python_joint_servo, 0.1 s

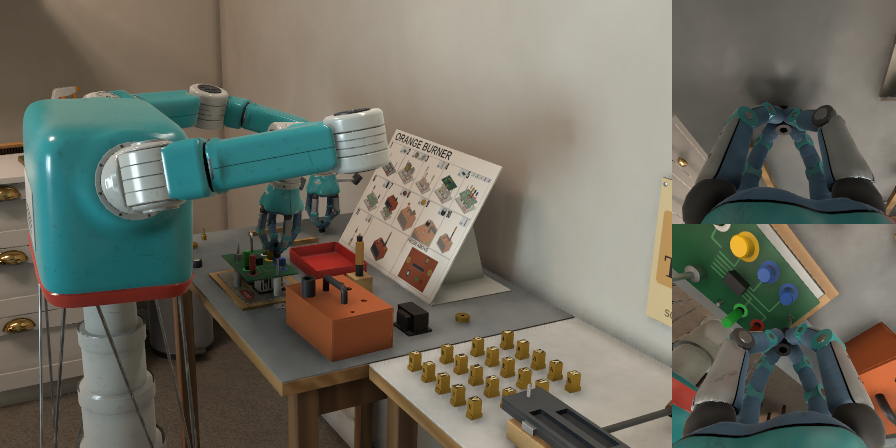R joints 96 40 -83 119 -80 73 3, 320 -51 112, -10 10 -99, 5 -99 -11, 8, tips 0 -10 122, 11 0 123, 0 11 123, -11 0 122. L joints 78 53 -83 71 -86 75 -18, 564 312 25, 0 0 -100, 61 -79 0, 7, tips 0 7 121, 7 0 121, 0 -14 122, -13 0 122. Torso joints 391. Base. Camera -177 -1521 638, 37 88 -30, 92 -39 0
right.servo_j([1.671, 0.703, -1.441, 2.084, -1.403, 1.267, 0.059])
right.gripper.move(0.008)
right.move_thumb(0.000, -0.010, 0.122)
right.move_index(0.011, 0.000, 0.123)
right.move_middle(0.000, 0.011, 0.123)
right.move_ring(-0.011, 0.000, 0.122)
left.servo_j([1.367, 0.922, -1.443, 1.246, -1.505, 1.316, -0.321])
left.gripper.move(0.007)
left.move_thumb(0.000, 0.007, 0.121)
left.move_index(0.007, 0.000, 0.121)
left.move_middle(0.000, -0.014, 0.122)
left.move_ring(-0.013, 0.000, 0.122)
torso.move(0.391)
base.move(0.000, 0.000, 0.000)

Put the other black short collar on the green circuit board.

right.servo_j([1.668, 0.702, -1.444, 2.085, -1.407, 1.265, 0.060])
right.gripper.move(0.000)
right.move_thumb(0.000, 0.007, 0.111)
right.move_index(-0.015, 0.000, 0.104)
right.move_middle(0.002, -0.016, 0.103)
right.move_ring(0.013, 0.000, 0.106)
left.gripper.move(0.000)
left.move_thumb(0.000, -0.008, 0.111)
left.move_index(-0.015, 0.000, 0.104)
left.move_middle(0.000, 0.014, 0.103)
left.move_ring(0.014, 0.000, 0.103)
